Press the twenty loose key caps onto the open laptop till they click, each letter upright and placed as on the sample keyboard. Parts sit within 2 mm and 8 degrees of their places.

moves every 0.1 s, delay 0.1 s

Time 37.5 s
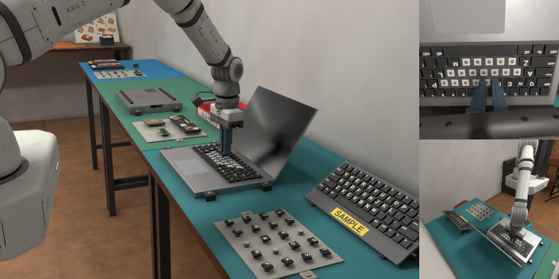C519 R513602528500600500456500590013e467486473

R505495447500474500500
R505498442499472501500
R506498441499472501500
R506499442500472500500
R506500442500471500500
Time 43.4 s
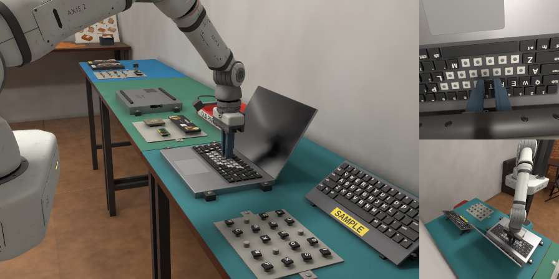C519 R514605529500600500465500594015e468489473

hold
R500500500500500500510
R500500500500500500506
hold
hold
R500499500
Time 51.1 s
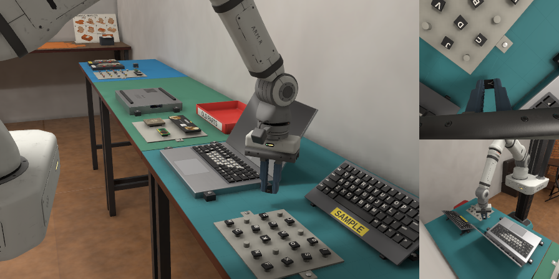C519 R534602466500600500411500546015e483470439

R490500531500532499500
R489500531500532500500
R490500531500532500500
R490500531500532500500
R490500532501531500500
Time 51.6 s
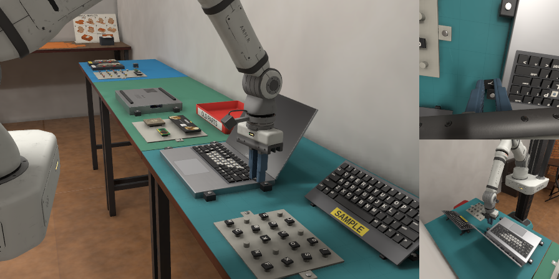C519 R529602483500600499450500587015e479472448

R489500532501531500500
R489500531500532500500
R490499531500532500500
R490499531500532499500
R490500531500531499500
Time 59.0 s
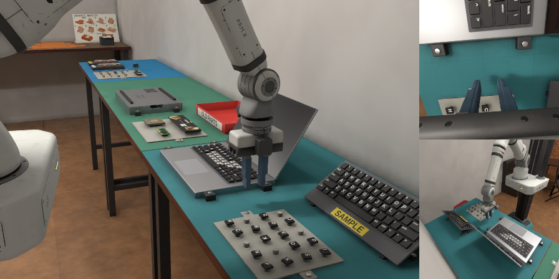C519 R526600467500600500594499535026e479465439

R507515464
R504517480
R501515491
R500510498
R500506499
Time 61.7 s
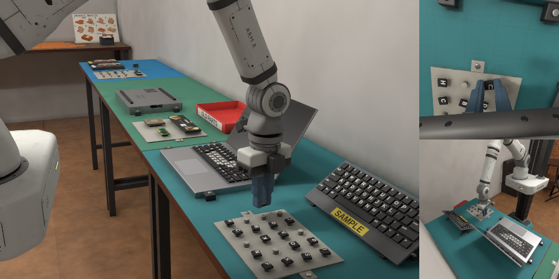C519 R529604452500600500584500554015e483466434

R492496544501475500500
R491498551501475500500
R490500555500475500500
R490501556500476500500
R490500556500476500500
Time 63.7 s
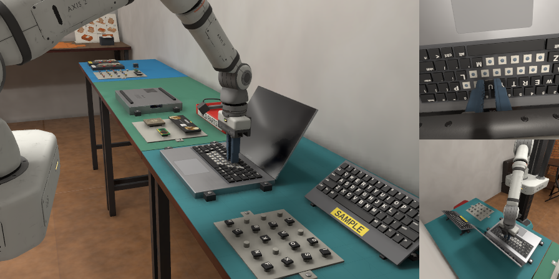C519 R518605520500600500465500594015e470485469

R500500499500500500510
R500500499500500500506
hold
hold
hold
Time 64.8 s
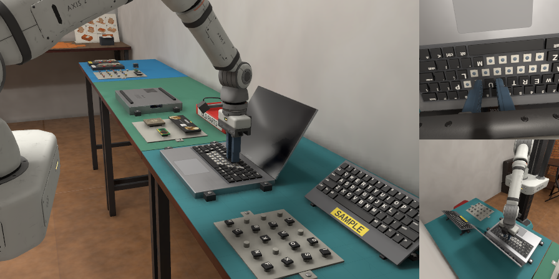C519 R518604520500600500465500594021e470485469

hold
R500500500500500500495
hold
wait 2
R499499500500500500495
hold
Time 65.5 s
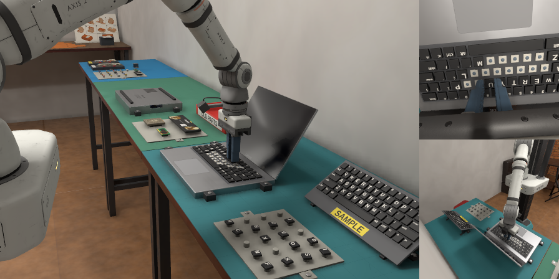C519 R518604520500600500465500594016e470484469

R500500500500500500497
R500500500
R500500500500500500497
hold
hold
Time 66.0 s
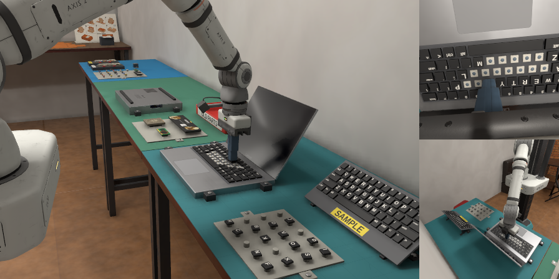C519 R518604520500600500465500594000e470484469

hold
R500501500
R500504500
R500507500
R500509500
R500510500
hold
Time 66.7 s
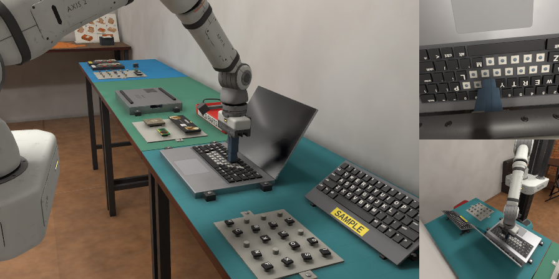C519 R518605520500600500465500594000e471485469

hold
R501500496500500500526
R503491491
R507485480500501500500
R510483469
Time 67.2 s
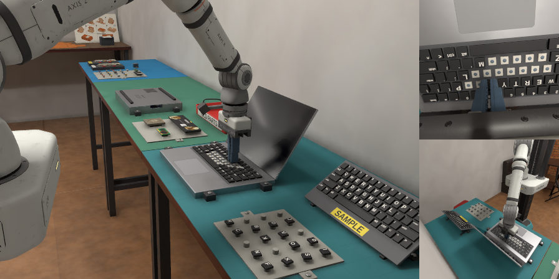C519 R518605519500600500465500594004e471484468

R515489457500502500500
R518495450
R519498446500502500500
R518499446500502500500
R518499446499502500500
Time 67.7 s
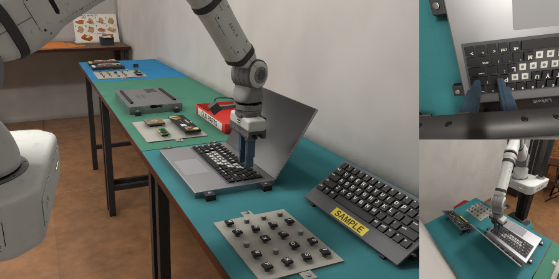C519 R525600497500600500468500595026e475474456

R519500445499502500500
R519500446500502500500
R519500446500502500500
R518500446499502500500
R519499446499502500500
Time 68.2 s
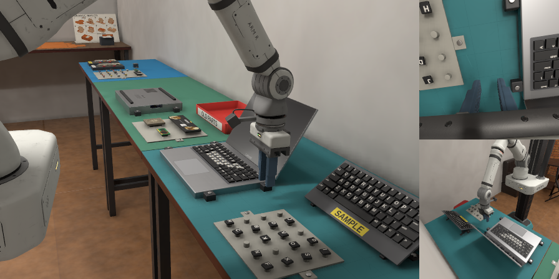C519 R535600469500600501471499596026e482470440

R519499446500502500500
R519500446500502500500
R518500446500502500500
R519500446499502500500
R519501446499502500500
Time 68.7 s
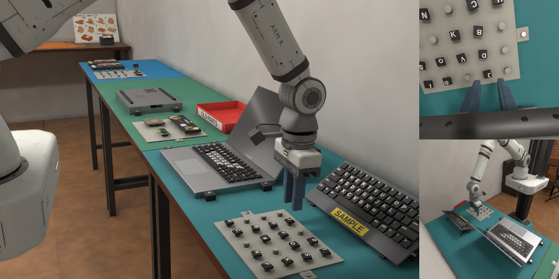C519 R544600441500600500475500597026e488469424

R518504448500502500500
R515510456500502500500
R512515466
R507517480499501500500
R503515491
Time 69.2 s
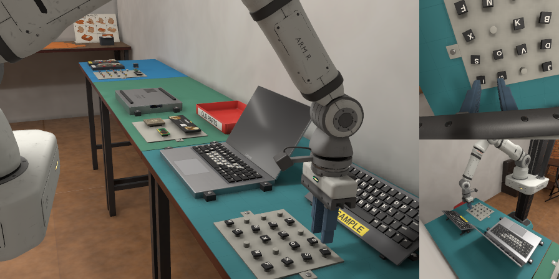C519 R552603416500600500478500597026e493473410

R500511498
R500507500
hold
hold
hold
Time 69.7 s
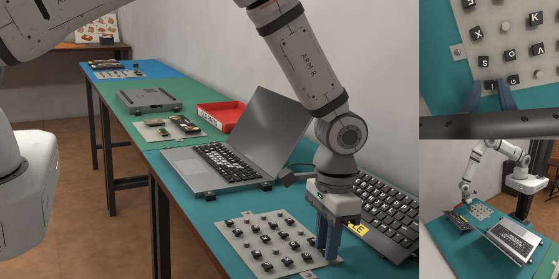C519 R553608414500600500478500598026e495477408

hold
hold
R500500500500500500495
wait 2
R499499500500500500495
hold
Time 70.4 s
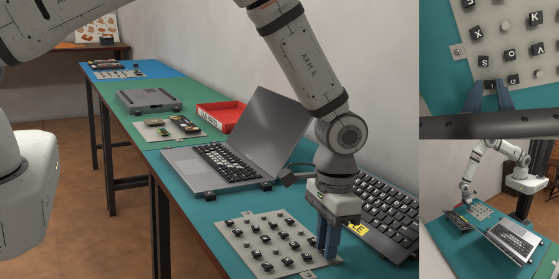C519 R553608414500600500478500598021e495477409

R500499500500500500495
R500500500
hold
R500498500
R500495500
R499492503
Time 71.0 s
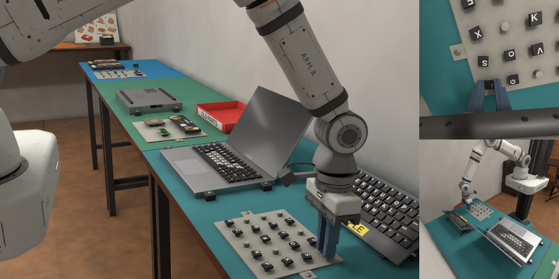C519 R553608414500600500478500598015e495477409

R497490507500499500500
R494489514
R492490521500498500500
R490492528
R488495535500498500500
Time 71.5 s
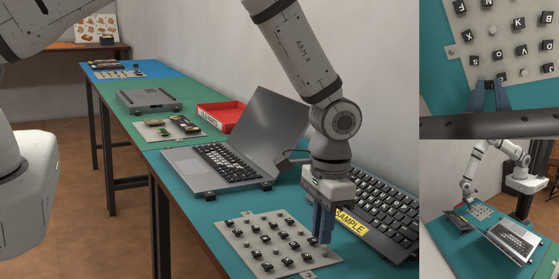C519 R551603419500600500477500597015e493473412

R486496542
R484498548501499500500
R482499552501498500500
R481500553
R481500553500498500500
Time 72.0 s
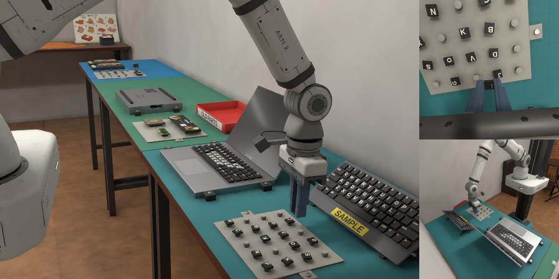C519 R544602442500600500474500597015e489470425

R481500553
R482500553500499500500
R482500553500498500500
R482500553
R482499553501498500500
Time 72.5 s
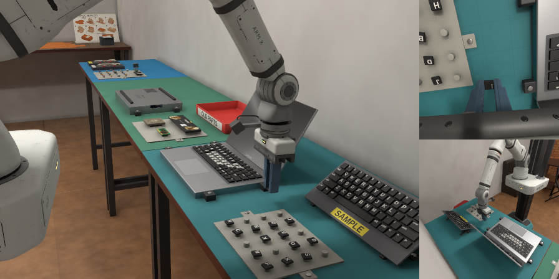C519 R535602469500600499471501596015e483472441

R482500553
R481500553501498500500
R482500550500498500500
R484499546
R486500540500499500500
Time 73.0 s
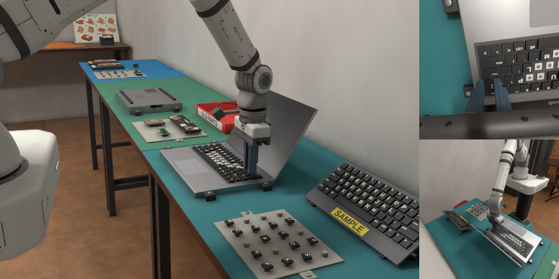C519 R526602497500600500468500595015e476476456

R489501534501498500500
R491502527501498500500
R493503520
R495504514500499500500
R497505509
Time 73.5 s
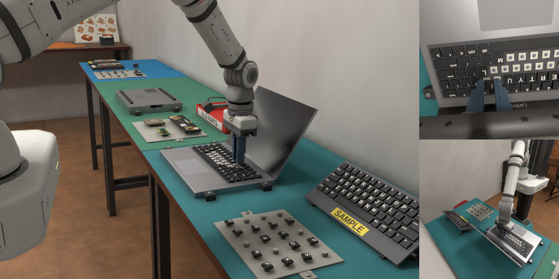C519 R520603513500600500466500594015e472481465

R498506504
R499505501
R500503500
hold
hold
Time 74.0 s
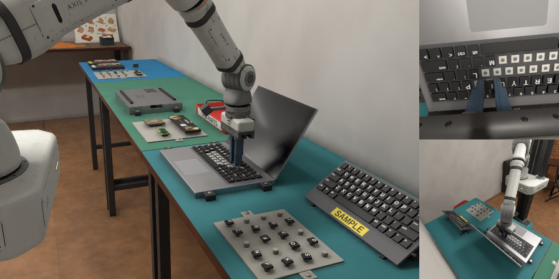C519 R520605516500600500465500594015e472484467

R500500500
hold
R500500500500500500510
R500500500500500500506
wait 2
R500499500
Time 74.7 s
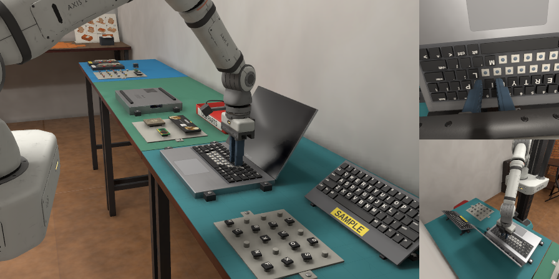C519 R520605516500600500465500594021e472484467

R500497500
R500496500
hold
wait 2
R500499500500500500495
hold
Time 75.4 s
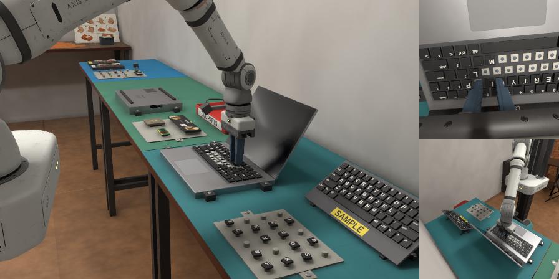C519 R520604516500600500465500594021e472483466

hold
R500500500500500500495
hold
R500500500500500500497
hold
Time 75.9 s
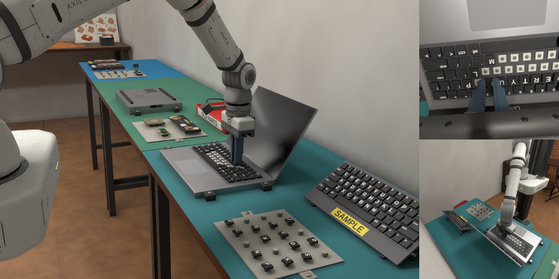C519 R520604516500600500465500594011e472483466

R499500500500500500497
hold
hold
R500501500
R500504500
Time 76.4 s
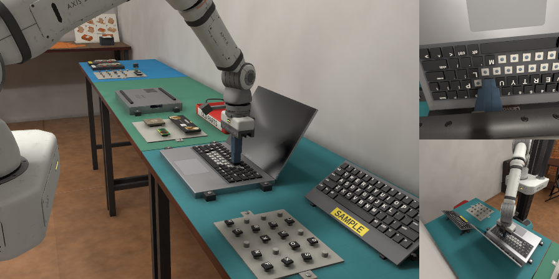C519 R520604516500600500465500594000e472483467

R500507500
R500509500
R500510499
hold
hold
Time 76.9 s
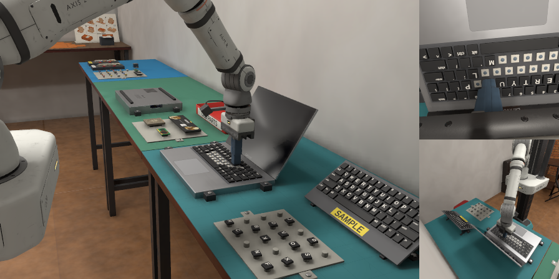C519 R520605516500600500465500594000e472484467

R501500496500498500526
R502491491500496500500
R505485479499491500500
R506483468500485500500
R509489456500480500500
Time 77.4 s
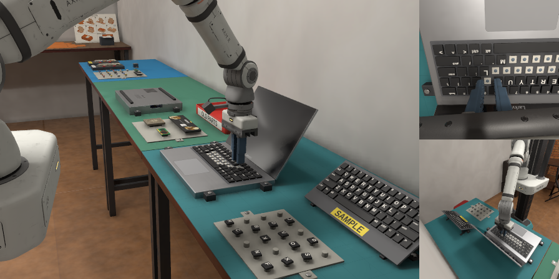C519 R521601510500600500457500590020e472480464

R512495449500477501500
R513498446499475501500
R512499445500475500500
R512500445500475500500
R512500445500475500500
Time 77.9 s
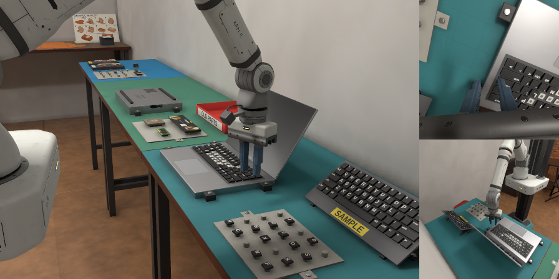C519 R526600487500600500427500568026e477471451

R512500446499475500500
R512500446499475500500
R512500446500475500500
R513499446500475500500
R513499446500475500500
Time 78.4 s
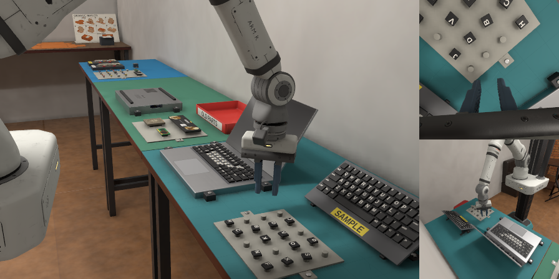C519 R533600455500600501403500526026e482466435

R512500446500475500500
R512502445500475500500
R512504447499475500500
R510510455499477500500
R508515466500481500500
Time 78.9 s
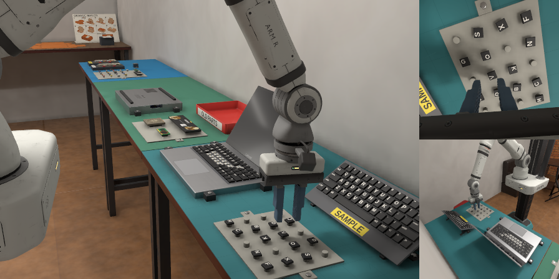C519 R538601428500600500402500482026e487465418

R505517480500487500500
R502515491500493500500
R500511498499497500500
R500506499
hold
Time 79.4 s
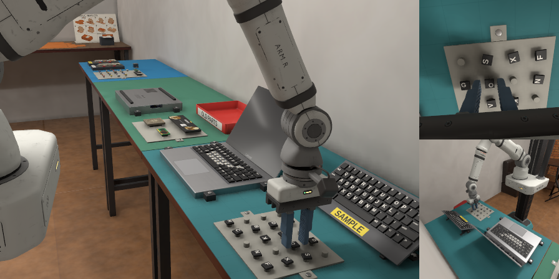C519 R540608420500600500406500465026e491470413

hold
hold
R500500500500500500495
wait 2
R500499500500500500495
hold
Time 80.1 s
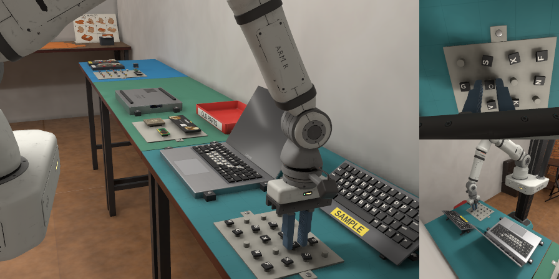C519 R540608420500600500406500466018e491471413

R500500500500500500495
hold
R500500501500500499495
hold
R500500500
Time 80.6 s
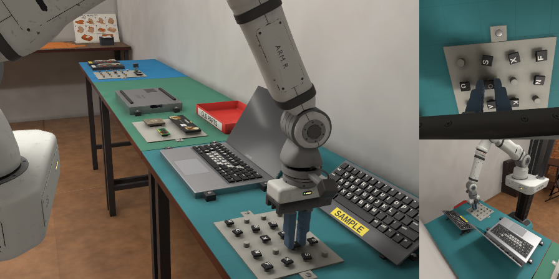C519 R540608420500600500406500466015e491471413

R500498500500501500500
R500495500500503500500
R499492503500506500500
R498490507500510500500
R497489514500514500500
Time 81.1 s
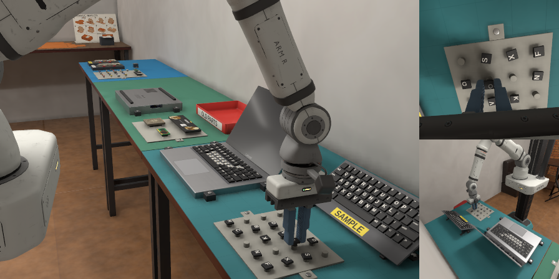C519 R540607420500600500405500470015e490469413

R495490521500517500500
R493492529500519500500
R492494535500520500500
R491496542500520500500
R489499549500520500500
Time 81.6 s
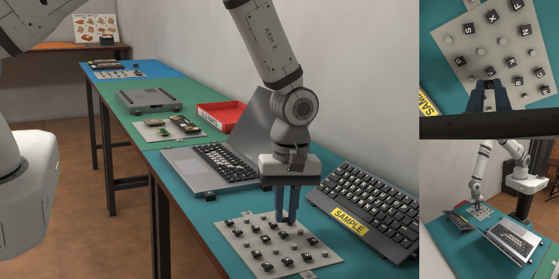C519 R537602432500600500400500499015e487466420

R488500553500520500500
R488500553501520500500
R488499553501520500500
R488500553501521500500
R488500554500521500500
